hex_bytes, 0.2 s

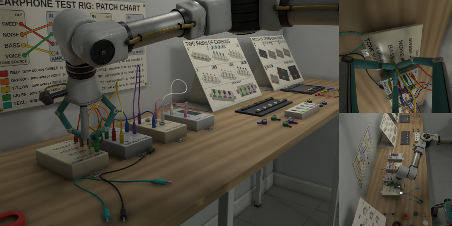R -194 280 775, -6 93 37, -16 -37 91, 5, tips 0 -7 165, 9 5 167, -9 5 167. Base. Camera 318, 0 25 97, 100 0 0

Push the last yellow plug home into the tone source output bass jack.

8097DA845800800800FFF800800800800800800800800800800800800
